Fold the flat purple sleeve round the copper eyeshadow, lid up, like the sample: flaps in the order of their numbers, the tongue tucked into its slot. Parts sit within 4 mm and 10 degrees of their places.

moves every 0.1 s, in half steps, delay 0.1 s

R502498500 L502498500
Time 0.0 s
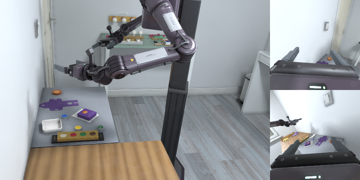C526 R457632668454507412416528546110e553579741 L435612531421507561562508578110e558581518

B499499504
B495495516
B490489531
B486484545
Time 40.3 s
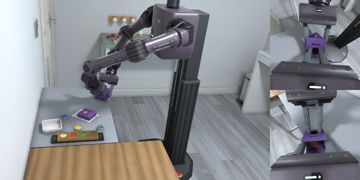C526 R469691616477570433405500533061e498625737 L467686612524571566594500466024e512593540

hold
hold
R502504502500500500510
hold
hold
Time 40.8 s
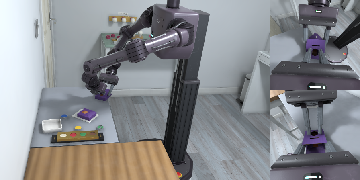C526 R469691617477570433405500533061e498625737 L467686612524571566594500466024e512594541

hold
hold
hold
L504502503
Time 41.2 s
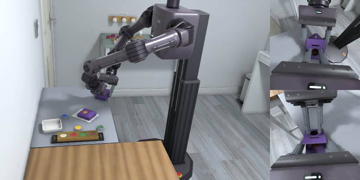C526 R469692617477570433405500533071e498625737 L467686612525571566594500466024e512594541

L504506503
L504510503
L504508503
L502506502
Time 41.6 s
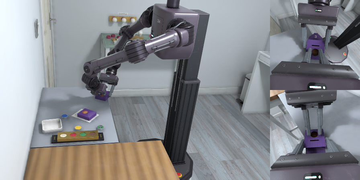C526 R469692617477571433405500533071e498625737 L468688613525571566594500466024e512595541

L502508500
L502506500
hold
hold
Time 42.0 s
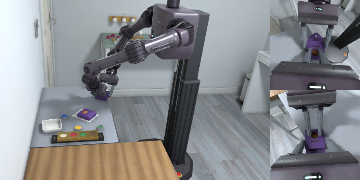C526 R469692617477570433405500533071e498625737 L467689613524570567594500466024e511595542

hold
hold
R502500498
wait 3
L504496499
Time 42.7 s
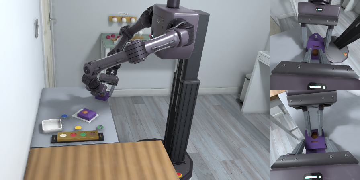C526 R469692617477570433405500533071e498625737 L467689613524570567594500466024e511595542

L505488497
L500486490
L497490483
R502498500 L495492481
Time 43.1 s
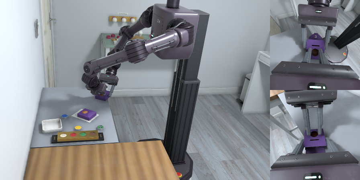C526 R469692617477571433405500533071e498625737 L467687612524571566594500466024e512594541

L497494483
L498496489
hold
hold
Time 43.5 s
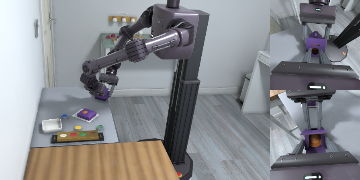C526 R469692617477571433405500533071e498625737 L466686609524571566594500466024e512593540

hold
hold
hold
hold
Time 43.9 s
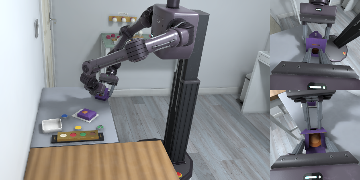C526 R469692617477571433405500533071e498625737 L466686609524571566594500466024e512593540

L507500509
L510502516
L509502518
L508500515
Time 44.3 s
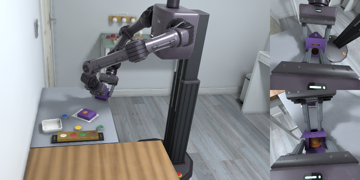C526 R469692617477571433405500533071e498625737 L467686611524571566594500466024e512593540

L506504511
L505510507
L504510503
L504508503
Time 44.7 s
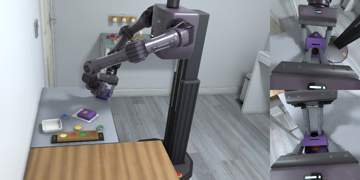C526 R469692617477571433405500533071e498625737 L468687613524571566594500466024e512594541

L504508501
L502508500
hold
hold
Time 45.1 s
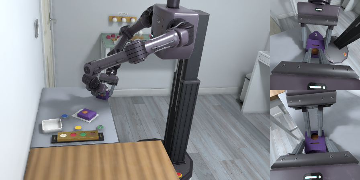C526 R469692617477570433405500533071e498625737 L468689613525570567594500466024e511595541

hold
L504502501
L504498503
L505498505
L507498509
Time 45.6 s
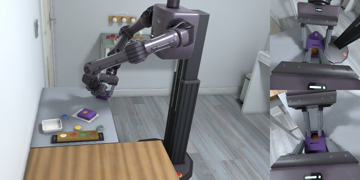C526 R469692617477571433405500533071e498625737 L468689613524571566594500466024e511595541

L507498509
L507500509
L505502507
L503506505
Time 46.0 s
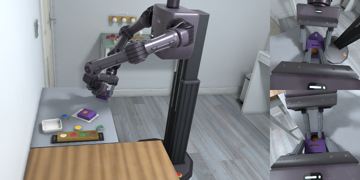C526 R469692617477570433405500533071e498625737 L469689615524571566594500466024e512595541

hold
hold
R510496526
R520492550500502500500
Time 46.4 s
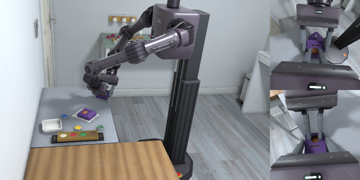C526 R469692617477571433405500533071e498625737 L469689616524571567594500466024e511596542

R525490561500504500500
R527492561500504500460
R529496570500502500460
R530504578500500500460
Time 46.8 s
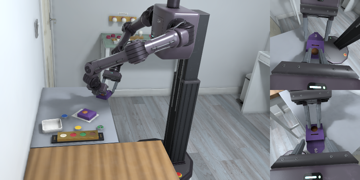C526 R474690629475571434406500535071e503618747 L469689616525571566594500466024e511596542

R522516562
R514528537
R506536513500500500460
R502534500500500500464
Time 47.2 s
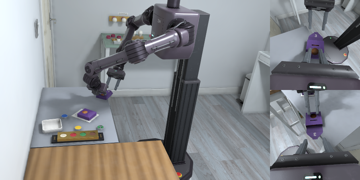C526 R479694642475571434406500535045e509610755 L469689616524571566594500466024e511596542

R500520498
R502506500
hold
hold
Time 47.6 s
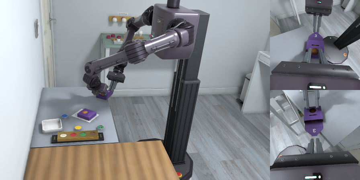C526 R479698642475571434406500535008e509613754 L469689616525571567594500466024e511596542

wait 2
R500498498500500500503
R500500498500500500503
R502500500500500500503
R502498500500500500503
R502498500500500500496
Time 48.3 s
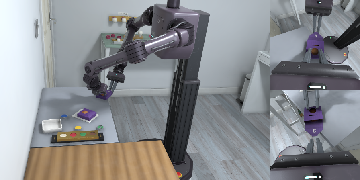C526 R479699642475571434406500535011e509613754 L469689616525570567594500466024e511596542

hold
hold
hold
hold
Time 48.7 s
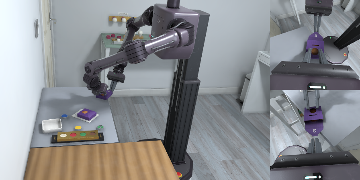C526 R479698642475571434406500535003e509613754 L469689616525571567594500466024e511596542

R500500498
R499498492
R496494487
R498478489
R498462489502500500500
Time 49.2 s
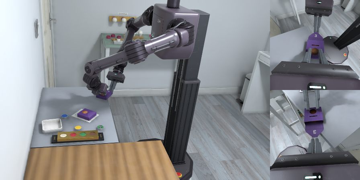C526 R478698641475571434406500535003e508613753 L469689616525571567594500466024e511596542

R493448479509500497500
R488444462513500494500
R482458447515500494500
R484474449517500495500
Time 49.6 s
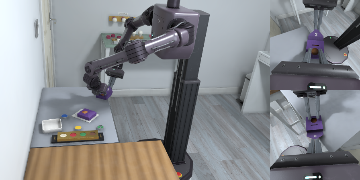C526 R476688636477575438406500535003e505613752 L469689616524571566594500466024e511596542

R501482496 L504510501
R516486541 L504512503
R520504550
R512520528500500500500 L504512503
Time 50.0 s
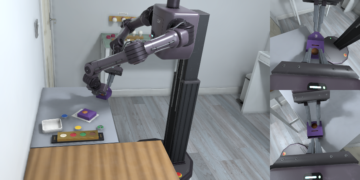C526 R476684634479580444406500535003e501613749 L469689616525570567594500465024e511596542

R500522502
R494514485
R497508483
R498510489502500498500
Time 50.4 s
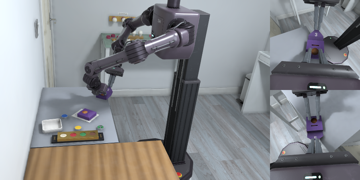C526 R477687637479580444406500535003e502613750 L469689616525570567594500466024e511596542

R502516500515500494500 L504508501
R503520505526500490500 L504504499500500500500
R502522502532500489500 L504504499509500497500
R502520502534500487500 L502504498519500493500
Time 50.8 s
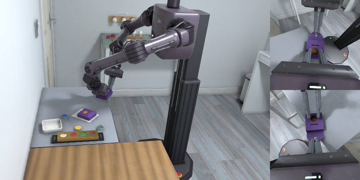C526 R477691636482586452406500535003e498617744 L469689616525570567594500465024e511596542

R502516500536500488500 L503504496524500492500
R500510498536500488500 L503504496524500492500
R500506498534500487500e442502404 L505504497524500492500
R502500500530500489500e447484417 L503504496521500493500e495518517
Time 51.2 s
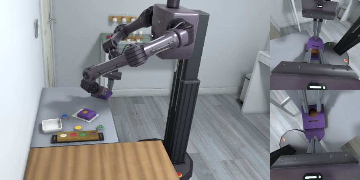C526 R477694637491597476406500535003e488623727 L468688616529556578594500465024e511600543

R503486507506500499500e476472488 L502504498511500496500
R506472513480500509500e514474565 L502506498502500498500
R510478524468500511500
R512494524464498512500
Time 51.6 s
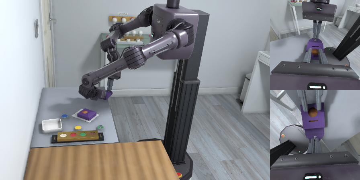C526 R477692637493598482406500535003e483618724 L468688615531546583594500465024e511603545

R506514513464500512500e575488599
R501524504468500513500
R498518500480500509500
hold
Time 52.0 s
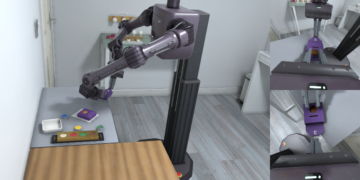C526 R479694641484589457406500535003e497615745 L469688616531546583594500465024e511603545

R500502498
hold
hold
hold
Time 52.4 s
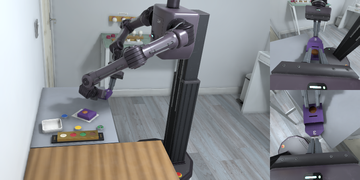C526 R478695641483588455406500535003e499615746 L468688616531546583594500465024e511603545

hold
hold
R502500500
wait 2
R497494491
R493486481
R490474474
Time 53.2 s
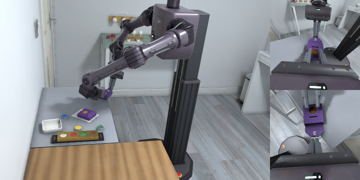C526 R478694640483588455406500535003e498615746 L468688616531546583594500465024e511603545

R490466472
R489470466504500501500
R488482462509500497500
R488494464513500494500
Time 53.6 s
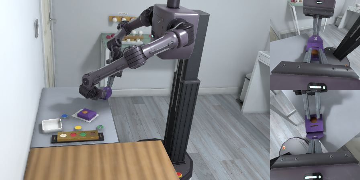C526 R475688633483588456406500535003e494617740 L468688616531546583594500465024e511603545

R491502470517500493500
R493506479521500493500
R496506485519500493500
R498506489511500496500
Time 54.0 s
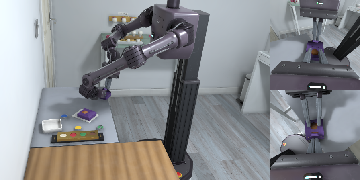C526 R473689628488594469406500535003e485621725 L468688616531546583594500465024e511603545

R499506492
R502506502
R505504509
R505502509
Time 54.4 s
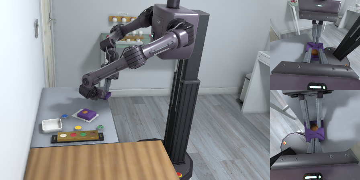C526 R473690627489595471406500535003e483621720 L468688616531546583594500465024e511603545

R503502505
hold
hold
R502500498502500500500
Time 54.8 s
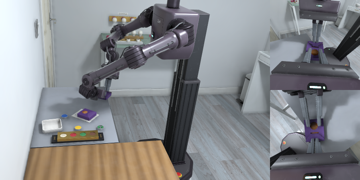C526 R473690628489595471406500535003e483621722 L468688616531546583594500465024e511603545

R501500496506500499500
R501502496513500494500e476490460
R500502498520500491500e464476444
R501502496524500492500e462470433
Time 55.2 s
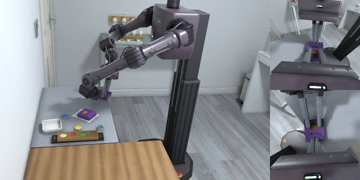C526 R473690627492597478406500535003e481620717 L468688616531546583594500465024e511603545

R501502496524500492500e465468430
R501504494522500491500e468464434
R501502496519500493500e475464441
R500502498515500496500e483470455
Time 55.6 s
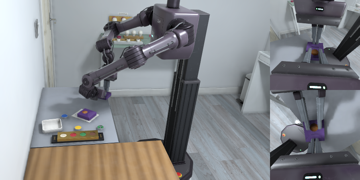C526 R472690626498600495406500535003e473613703 L468688615531546583594500465024e511603545

R500502498509500497500
R500504498504500499500e495488483
R500502498
R500500498
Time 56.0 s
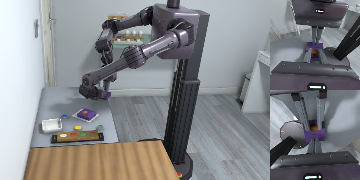C526 R472690626500600501406500535003e470608696 L469688616531546583594500465024e511603545

R502494502496500501500e494486509
R506482515483500505500e493468554
R510472526472500510500e500462591
R511478522479500507500e503474567
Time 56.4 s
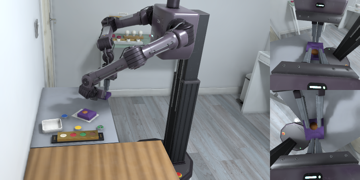C526 R473687628497600493406500535003e469604701 L468688615531546583594500465024e511603545

hold
hold
hold
hold
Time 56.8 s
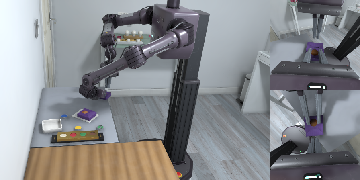C526 R474686630495599487406500535003e470601710 L468688616531546583594500465024e511603545

R504486511485500506540 L503486496
R509472522470500511540 L501466492496500501540
R515460533466500513540 L493442483489500504540
R518452539466500513540 L489434468483500507540
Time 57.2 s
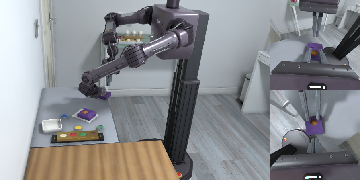C526 R475682632490596473406500535003e473600720 L468684614531548582594500465024e512600543

R518448539466500513540 L485434453478500509540
R516450537466500513540 L484444449479500507540
R514462529466500513540 L486460459479500507533
R509474520468500511531 L492476472481500507500
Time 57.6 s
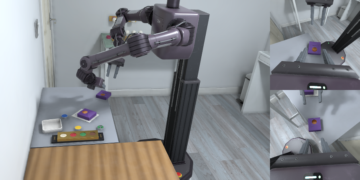C526 R478671641481584450406500535043e490596747 L464670604527562574594500465058e514586537

R502486511480500509500 L496488485489500504500
L499496494496500501500
R501500496498500500500
hold
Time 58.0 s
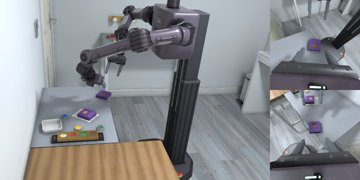C526 R479668643477577440406499535070e502592757 L463668602525568569594500465070e514580536

hold
hold
hold
hold
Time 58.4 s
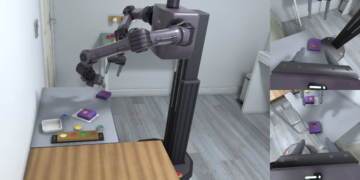C526 R479669643477577440406500535070e502592757 L463668602525568569594500465070e514580536

hold
hold
hold
hold
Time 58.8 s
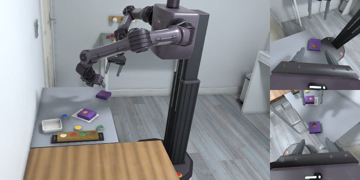C526 R479669643477577440406500535070e502592757 L463668602525568569594500465070e514580536

hold
hold
hold
